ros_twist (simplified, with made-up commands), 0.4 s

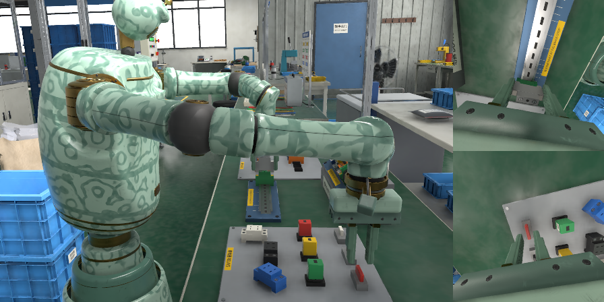R 632 -420 57, -1 0 -100, -100 1 1, 21. L 474 65 78, 0 1 -100, -100 1 0, 55. Base. Camera 445 -1066 427, -7 96 -26, 100 7 -3

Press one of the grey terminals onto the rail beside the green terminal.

right_twist: {linear: {x: 0.000, y: 0.000, z: 0.000}, angular: {x: 0.00, y: 0.00, z: 0.00}}
right_gripper: {position: 0.021}
left_twist: {linear: {x: 0.001, y: 0.002, z: -0.088}, angular: {x: 0.00, y: 0.00, z: 0.00}}
left_gripper: {position: 0.045}
cmd_vel: {linear: {x: 0.000, y: 0.000}, angular: {z: 0.000}}
